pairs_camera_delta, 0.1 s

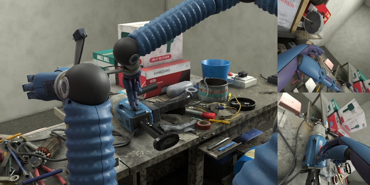R -18 42 1056, 16 93 32, -2 -32 95, 14, tips 15 26 144, 24 53 141, 6 55 142, -9 35 57. L -190 -43 735, 2 -17 99, 98 -18 -5, 116, tips 15 27 139, 23 -111 142, 6 -111 142, -11 -111 137. Camera 510, -4 -94 -33

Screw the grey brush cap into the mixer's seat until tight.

R: position x=+0 y=+1 z=+1 rotation rx=+0.0 ry=+0.0 rz=-0.1 grip=+1 thumb thumb_x=+0 thumb_y=+0 thumb_z=+0 index index_x=+0 index_y=+1 index_z=+0 middle middle_x=+0 middle_y=+1 middle_z=+0 ring ring_x=+0 ring_y=+0 ring_z=+0 | L: position x=+0 y=+0 z=+0
